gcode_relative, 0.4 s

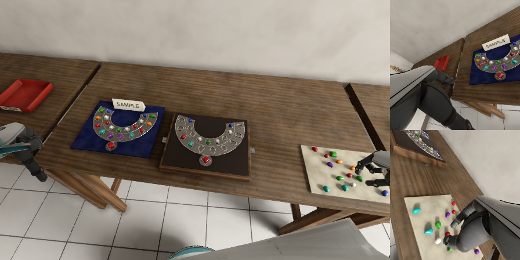R 234 -550 71, 2 0 -100, 98 17 2, 10, tips 15 29 125, 15 64 126, 7 44 74. L 412 302 200, 2 1 -100, -94 -34 -2, 96, tips 15 12 123, 21 -106 124, 4 -106 125. Base. Head -12 53. Camera 121 -16 595, 59 -13 -80, -21 -98 0

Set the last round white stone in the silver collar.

T1 G91 G1 X-3.4 Y-1.9 Z-6.0 A0.0 B0.0 C0.0 S10.5
